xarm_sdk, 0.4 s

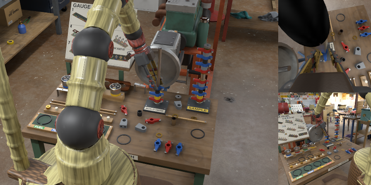R 699 10 908, 0 -44 -90, -100 0 0, 34. Camera -550 -412 1806, 75 31 -59, 39 -92 2
arm.set_servo_cartesian([699.3, 9.5, 908.0, -179.7, -26.3, -90.0])
arm.set_gripper_position(220)

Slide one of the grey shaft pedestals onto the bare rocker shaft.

arm.set_servo_cartesian([700.8, 9.8, 908.9, -179.7, -26.3, -90.1])
arm.set_gripper_position(266)
